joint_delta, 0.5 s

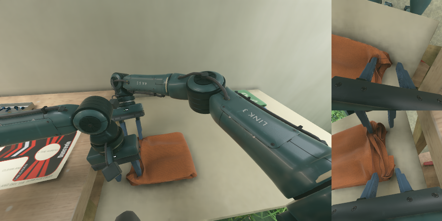R joints 95 -4 -106 46 -52 106 -123, 457 10 33, -54 -5 -84, 10 99 -12, 41. L joints 90 29 -87 121 96 -84 87, 323 32 33, -9 -14 -99, 6 99 -15, 48. Torso joints 268. Base. Head -15 36. Camera 114 -23 392, 78 -21 -59, -26 -97 0

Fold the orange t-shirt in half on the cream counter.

R459474512399529559464503 L485464496415570453416504 B500500500
